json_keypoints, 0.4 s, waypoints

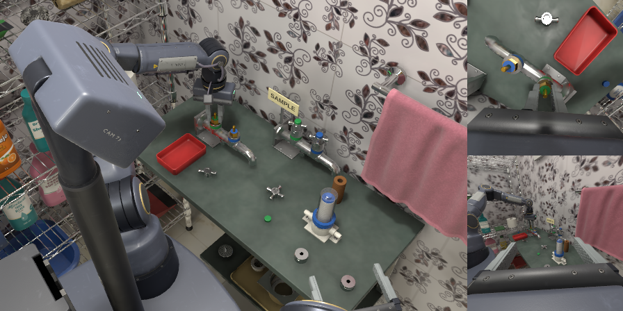R 310 -209 294, 45 89 -7, 89 -44 6, 110. L 473 440 101, 0 0 -100, -65 76 0, 21. Base. Camera -113 -440 1123, 39 53 -75, 80 -60 0
{"right": {"points": [255.9, -315.9, 302.0, 251.4, -180.0, 289.9, 367.7, -237.7, 297.1]}, "left": {"points": [473.2, 440.3, 221.2, 459.7, 455.3, 101.1, 486.2, 424.2, 101.2]}, "base": [0.0, 0.0, 0.000]}

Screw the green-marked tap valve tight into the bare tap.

{"right": {"points": [255.9, -315.7, 302.0, 251.4, -179.9, 289.9, 367.7, -237.6, 297.2]}, "left": {"points": [473.5, 441.2, 222.3, 454.8, 461.9, 102.3, 491.3, 419.5, 102.3]}, "base": [-0.1, 0.1, 0.000]}
